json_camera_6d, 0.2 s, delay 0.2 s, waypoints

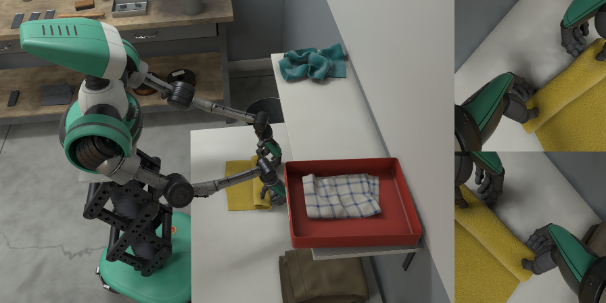R 163 179 1755, -34 64 69, 91 5 41, 32, tips 15 23 124, 21 71 126, 4 70 125, -12 71 121, -27 73 109. L 159 56 1865, -35 66 67, -93 -34 -15, 33, tips 15 -23 124, 21 -71 125, 4 -71 125, -12 -71 121, -27 -73 109. Base. Camera 2241, -6 -67 -74
{"right": {"position": [0.163, 0.179, 1.755], "rotation": [-0.229, -0.769, 0.597, 0.911, 0.047, 0.410], "gripper": 0.032, "thumb": [0.015, 0.023, 0.124], "index": [0.021, 0.071, 0.126], "middle": [0.004, 0.070, 0.125], "ring": [-0.012, 0.071, 0.121], "little": [-0.027, 0.073, 0.109]}, "left": {"position": [0.159, 0.056, 1.865], "rotation": [-0.125, 0.671, -0.731, -0.929, -0.337, -0.151], "gripper": 0.033, "thumb": [0.015, -0.023, 0.124], "index": [0.021, -0.071, 0.125], "middle": [0.004, -0.071, 0.125], "ring": [-0.012, -0.071, 0.121], "little": [-0.027, -0.073, 0.109]}, "base": [0.000, 0.000, 0.000]}

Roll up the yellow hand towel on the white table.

{"right": {"position": [0.162, 0.183, 1.759], "rotation": [-0.224, -0.769, 0.599, 0.920, 0.037, 0.391], "gripper": 0.024, "thumb": [0.015, 0.029, 0.124], "index": [0.021, 0.066, 0.125], "middle": [0.004, 0.065, 0.125], "ring": [-0.012, 0.067, 0.121], "little": [-0.027, 0.068, 0.109]}, "left": {"position": [0.159, 0.059, 1.869], "rotation": [-0.129, 0.674, -0.727, -0.938, -0.321, -0.132], "gripper": 0.026, "thumb": [0.015, -0.028, 0.124], "index": [0.021, -0.067, 0.125], "middle": [0.004, -0.067, 0.125], "ring": [-0.012, -0.066, 0.121], "little": [-0.027, -0.068, 0.109]}, "base": [0.000, 0.000, 0.000]}
